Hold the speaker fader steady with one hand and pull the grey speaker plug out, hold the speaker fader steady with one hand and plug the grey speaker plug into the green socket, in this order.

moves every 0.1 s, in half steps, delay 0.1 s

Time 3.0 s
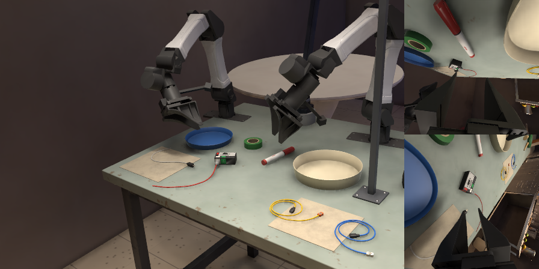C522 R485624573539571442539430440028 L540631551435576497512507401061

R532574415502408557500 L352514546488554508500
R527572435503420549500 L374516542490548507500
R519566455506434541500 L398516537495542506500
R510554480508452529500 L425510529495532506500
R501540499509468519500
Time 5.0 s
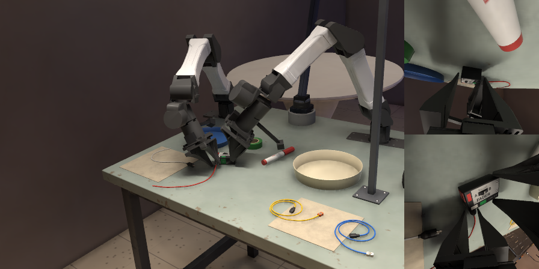C522 R495647554541586469585452480024 L510647560439577519479507403052

L504494498
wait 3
R508492497500500500496 L504492501500500500492
R514486494497500500492 L503490503500500500482
R514486494
hold
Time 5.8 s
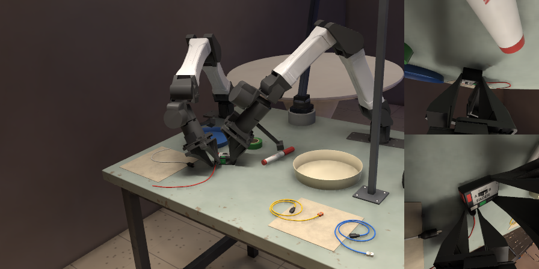C522 R495647554542586469585452480024 L510647559439577519479507402039

L504490501
L504490501500500500492
R508486494
R508486494497500500484 L504490501500500500490
hold
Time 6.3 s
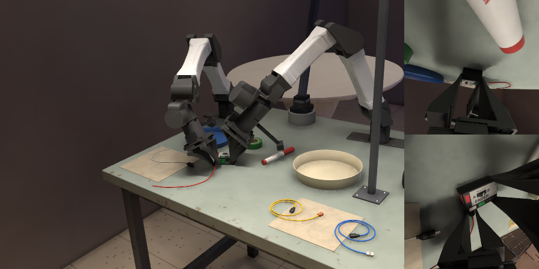C522 R495647554542586470585452480013 L510647559439577519479507402039

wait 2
R496484466486500503500 L561536526509502473500
R485482440475500507500 L619582547516504444500
R472478412464500513500 L680624570525504417500
R461472386453500516500 L733660590531506393500
R454458355440500521500 L746662605538508388500
R449444328426500524500 L747660616542510386500
R446436317418500527500 L744654616
R451432335425500526500
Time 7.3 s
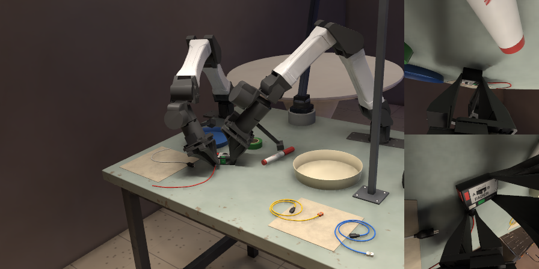C522 R494647550541585466586452483013 L512649560442579518479507403039

R473460405457502515500
R494494468489502503500 L738652608541508391500
R523534543535502489500 L727654576528502396500
R548564601573502474500 L706650543517494404500
R564570605577502473500 L644612527511494432500
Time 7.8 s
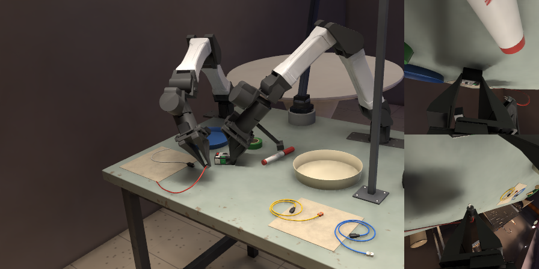C522 R488638532533575443590457496013 L512649560442579519479507403039

R573566589567500477500 L587572518507496457500
R571538574547500484500 L576564518507496463500
R557500553 L579568518507498463500
R536484538 L580568519
R520484537 L583570519507498460500
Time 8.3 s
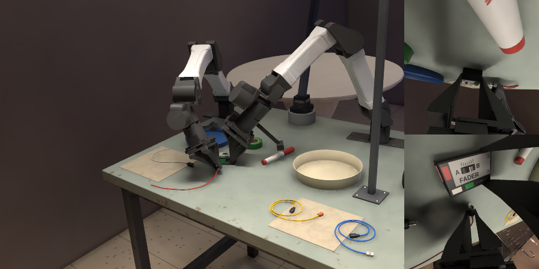C522 R498646544542585467586451483013 L510648559440578518479507402039

R510476531
R506472520501502501500
R505472510
hold
hold
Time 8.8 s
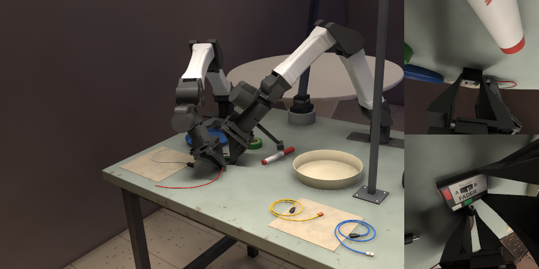C522 R500647549543586472585451480013 L510648559440578518479507402039

R495470509499504501500
R489470515499506501500
R487470520501508501500
R490470523
R488470519
R488470519501506501500
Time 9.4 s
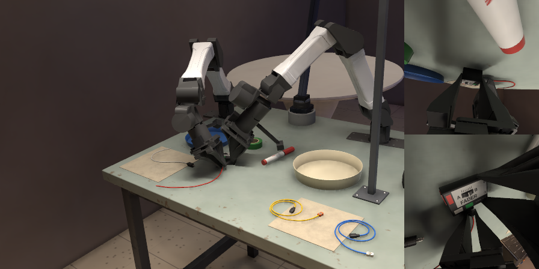C522 R500647551543586473584451479013 L510648559440578518479507402039

R497474530507506498500
R505478542515506495500
R508480545517504496500
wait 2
R496488534509502502500
R486496530503498508500
